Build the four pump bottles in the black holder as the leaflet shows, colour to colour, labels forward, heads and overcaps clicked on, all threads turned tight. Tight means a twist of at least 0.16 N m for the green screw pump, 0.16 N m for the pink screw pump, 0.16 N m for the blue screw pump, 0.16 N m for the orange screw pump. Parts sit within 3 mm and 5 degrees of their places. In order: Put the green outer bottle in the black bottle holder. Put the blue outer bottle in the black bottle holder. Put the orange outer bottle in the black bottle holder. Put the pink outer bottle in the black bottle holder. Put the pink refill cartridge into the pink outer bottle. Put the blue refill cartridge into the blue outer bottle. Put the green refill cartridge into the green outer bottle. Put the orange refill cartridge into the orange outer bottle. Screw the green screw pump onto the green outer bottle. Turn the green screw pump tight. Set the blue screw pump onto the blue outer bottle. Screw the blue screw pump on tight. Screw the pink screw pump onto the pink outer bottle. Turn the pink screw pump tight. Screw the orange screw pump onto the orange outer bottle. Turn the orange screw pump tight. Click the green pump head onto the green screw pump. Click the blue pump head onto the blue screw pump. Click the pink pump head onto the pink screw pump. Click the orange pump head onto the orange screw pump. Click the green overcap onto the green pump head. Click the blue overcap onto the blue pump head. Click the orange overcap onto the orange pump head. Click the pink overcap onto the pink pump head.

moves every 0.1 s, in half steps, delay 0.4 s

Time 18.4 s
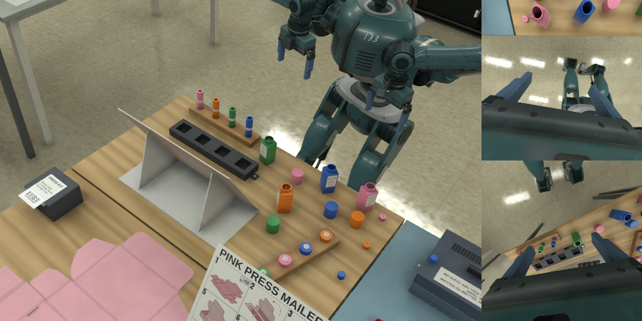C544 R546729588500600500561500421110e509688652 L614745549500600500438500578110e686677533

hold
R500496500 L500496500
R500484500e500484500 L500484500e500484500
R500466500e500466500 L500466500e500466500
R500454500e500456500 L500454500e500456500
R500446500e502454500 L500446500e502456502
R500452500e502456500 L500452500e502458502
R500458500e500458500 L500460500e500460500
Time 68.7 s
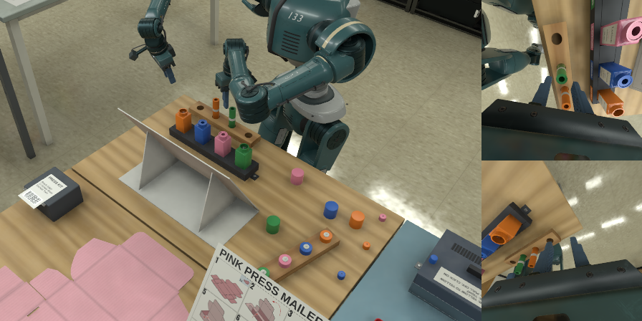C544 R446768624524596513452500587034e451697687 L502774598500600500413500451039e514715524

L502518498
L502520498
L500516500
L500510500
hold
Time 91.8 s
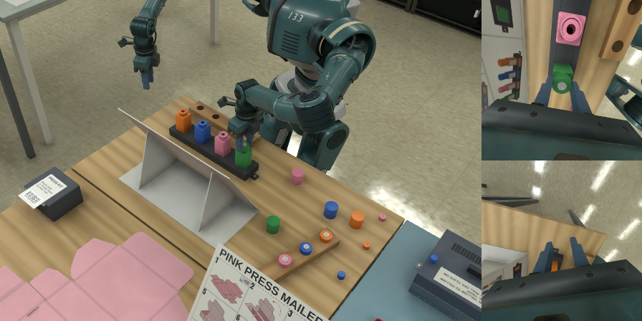C544 R427769616501600500519500598033e451697685 L512778550500600502569499572034e549693490

L500500502500496500500
L500500502500470500500
L502500500500440502500e502502500
L502500500500416502500
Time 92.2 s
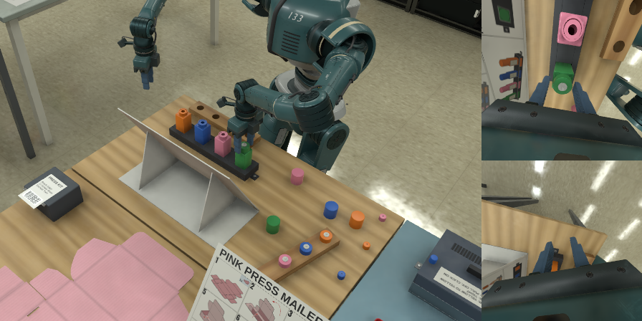C544 R427769616501600500519500598033e451697685 L512778549500600501569499572045e548693490

L500500500500402502500
L500502500500396500500
L500500500500396502500
L500500500500396502500e504512498
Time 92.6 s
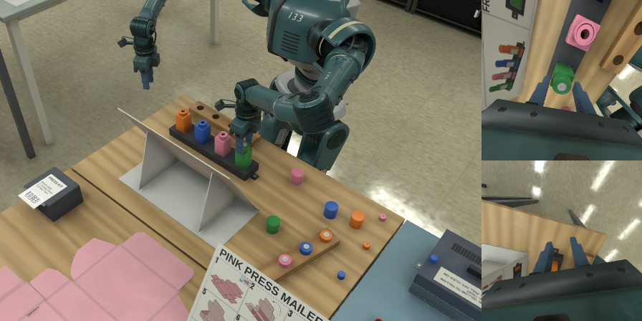C544 R427769616501600500519500598033e451697685 L512778549499600501535499594045e549693490

L500500502500396502500
L500500502500394502500
L500500500500396502500
L500500500500396502500e502512500
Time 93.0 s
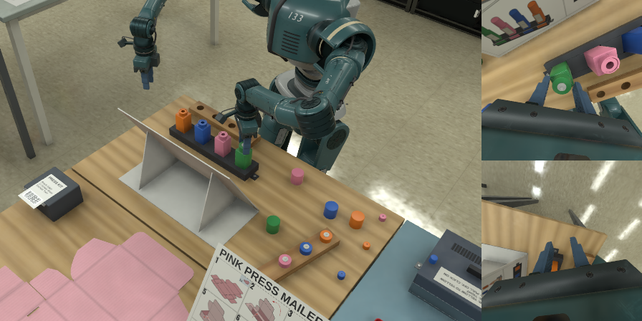C544 R427769616501600500519500598033e451697685 L512778549499600500459500591045e550697490

L500502500500394502500
L500500502500396502500
L500500500500396502500
L500500500500396502500e502510500
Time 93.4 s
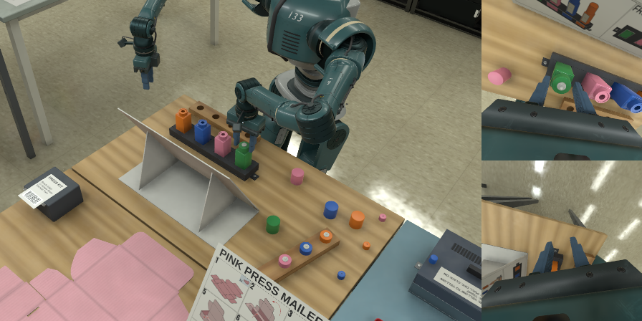C544 R427769616501600500519500598033e451697685 L512778550499600499406500535045e551700489

L500500500500396502500
L498500500500396502500
L498500500500398502500
L500500500500408502500
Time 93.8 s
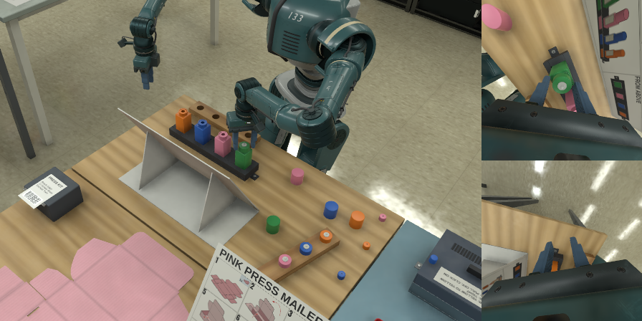C544 R427769616501600500519500598033e451697685 L512778550500600499409499459045e551704489

L500502500500426500460
L500500500500458500460
L500500500500486500460
L500500500500498500465
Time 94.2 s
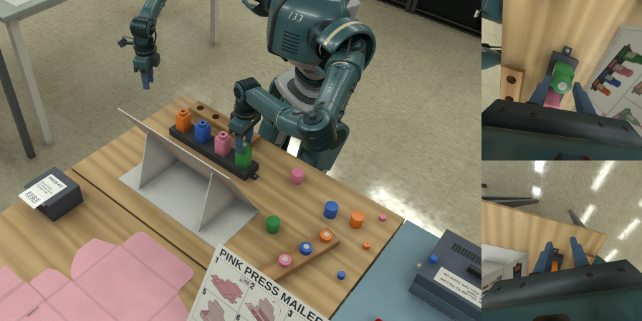C544 R427769616501600500519500598033e451697685 L511778550500600499462499408045e553707489

L500500500500506500500
L500500500500532500500e496488500
L500500502500560500500
L500500500500584500500
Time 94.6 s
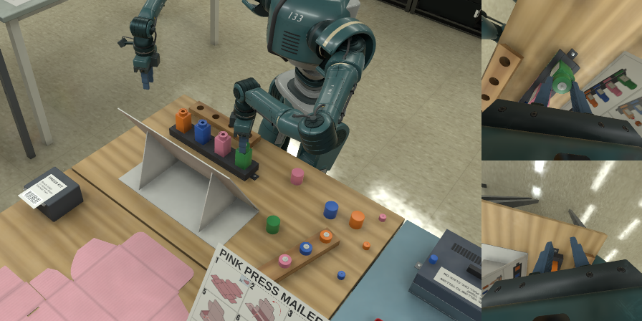C544 R427769616501600500519500598033e451697685 L511778550501600499480499402034e553708489

L500500500500598498500
L500500500500604498500
L500500500500604498500e494482500
L502500500500604498500
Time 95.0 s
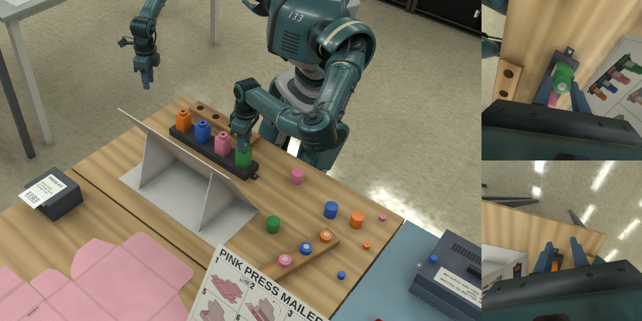C544 R427769616501600500519500598033e451697685 L511778550500600499443499418034e552706489

L502500500500604498500
L502500498500604498500e496480500
L502500498500604498500
L502500498498606498500
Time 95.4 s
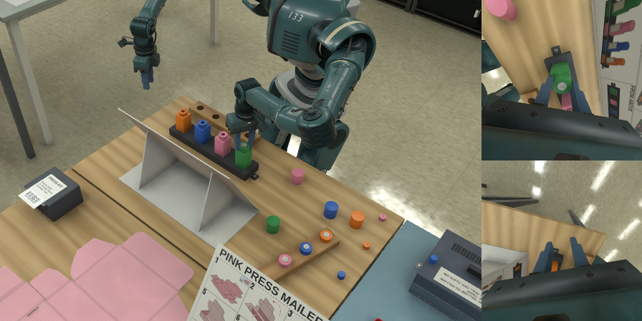C544 R427769616501600500519500598033e451697685 L512778550500600500402500482034e551703489

L500500500498606498500
L500500498498604498500e492482502
L500500498498604496500
L500500498498604498500
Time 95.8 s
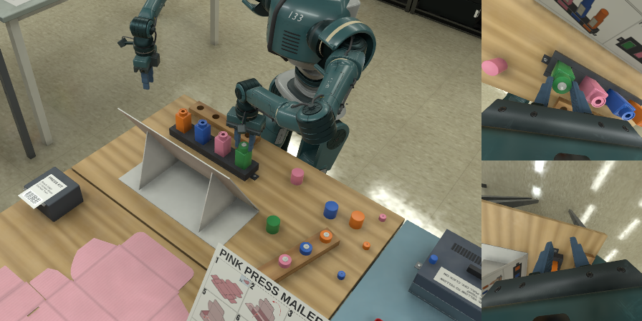C544 R427769616501600500519500598033e451697685 L512778550499600500412499548034e551700489

L500500498498604498500
L500500496498604498500e492482504
L500500496498604498500
L500500498498592498500
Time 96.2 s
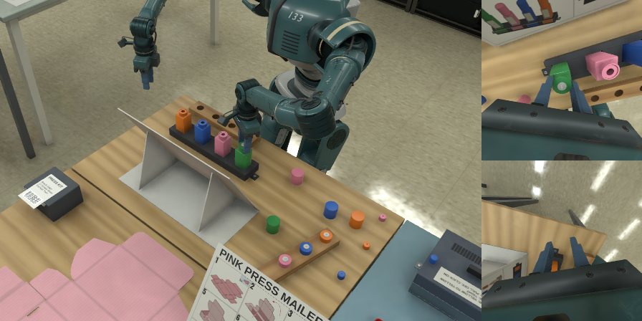C544 R427769616501600500519500598033e451697685 L512778550499600501482499598034e550696490

L498500498498576500500
L500500500500546500500e496490502
hold
hold
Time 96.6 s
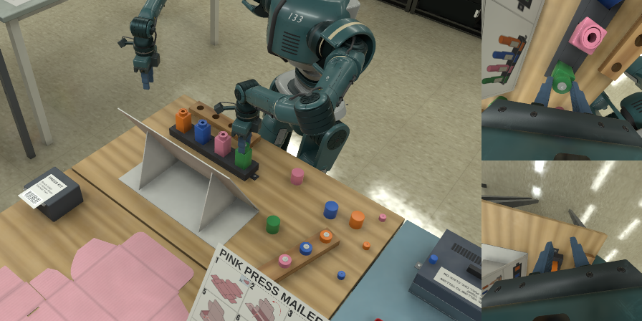C544 R427769616501600499519500598033e451698685 L512778549500600501553499585035e549693490

hold
L498500500500502500511
hold
L500500500
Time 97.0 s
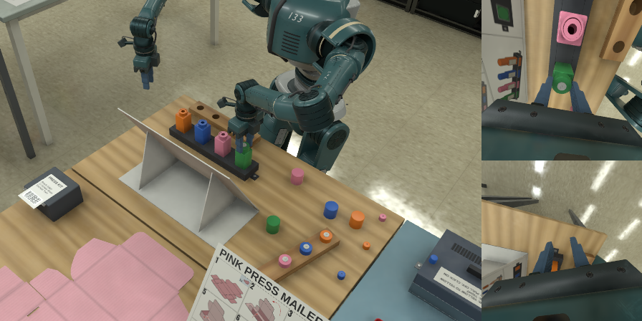C544 R427769616501600500519500598033e451698685 L512778549500600501568499573034e548692491

hold
L502496500500500500505
L500474500
L502450496500496500500
L513446475500484500500
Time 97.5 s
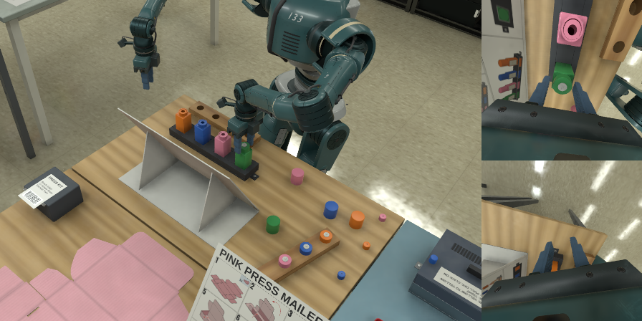C544 R427769616501600500519500598033e451698685 L512778549500600501569499573045e548692491

L529458448500468500500
L542476424500456500500e607492471
L549490407500446500500e621502478
L553500401500440500500
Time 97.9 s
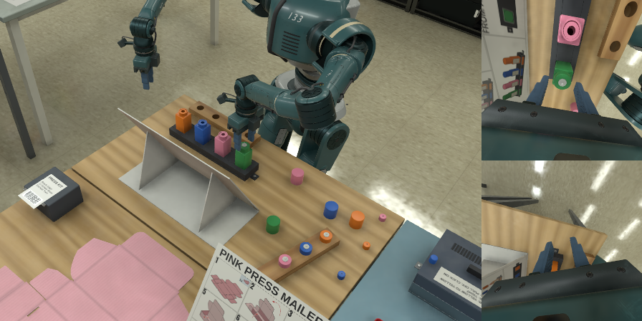C544 R427769616501600499519500598033e451698685 L512771548500600501567499574050e553688489

L553508399500434500500
L551512401498430498500
L553514401498426498500
L553518403500424500500
